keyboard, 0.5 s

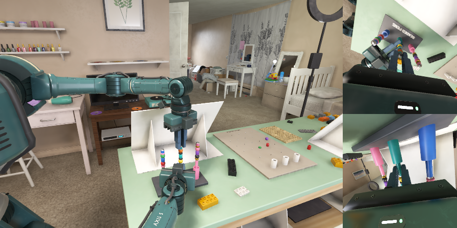R 31 422 573, 14 22 96, -99 0 15, 10. L 31 329 576, 1 100 0, 81 -1 59, 12. Base. Camera 504, 0 35 94, 100 1 0

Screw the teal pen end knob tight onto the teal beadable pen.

R> x10 L> e22 j1 x12
